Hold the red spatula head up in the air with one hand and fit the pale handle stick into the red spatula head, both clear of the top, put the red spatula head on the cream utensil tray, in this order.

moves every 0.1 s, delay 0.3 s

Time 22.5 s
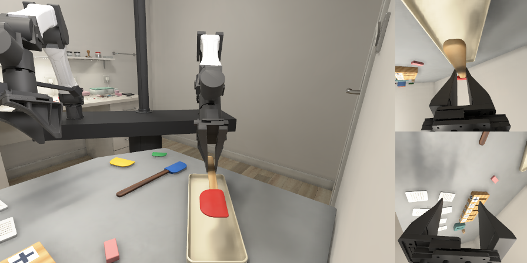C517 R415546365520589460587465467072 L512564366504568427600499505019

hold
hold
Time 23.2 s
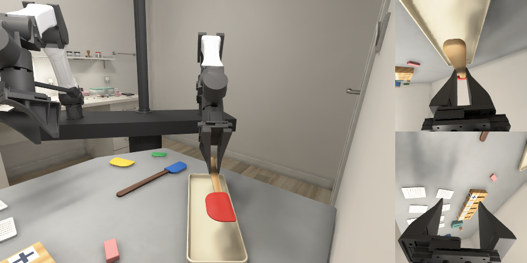C517 R415546364521588458588464469072 L513564366505569428600500507019

L491551503
L492552503
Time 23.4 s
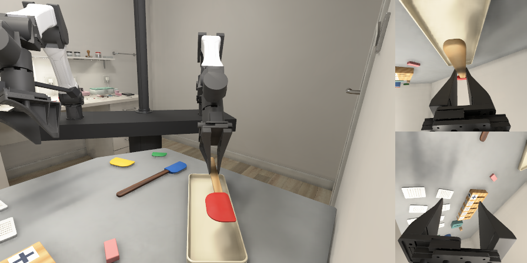C517 R415546364521588458588464469072 L512565366505569428600500506019

L493547501501504500500
L493540499
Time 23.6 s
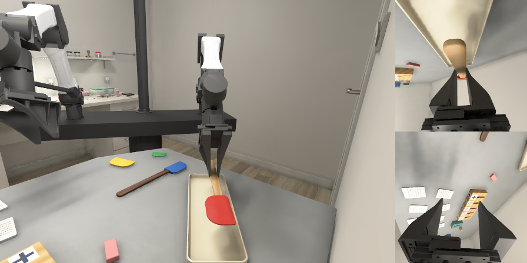C517 R415546364521588458588464469072 L512569366504569428600500506019

L494530497
L494523497
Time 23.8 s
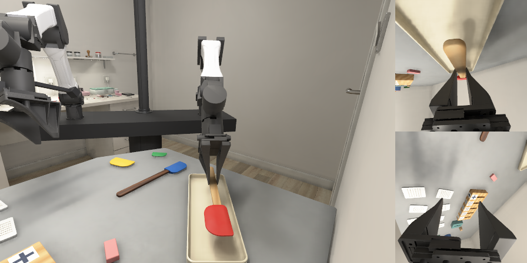C517 R415546364521588458588464469072 L512576367504571429600500505019

L494519498
L494518499
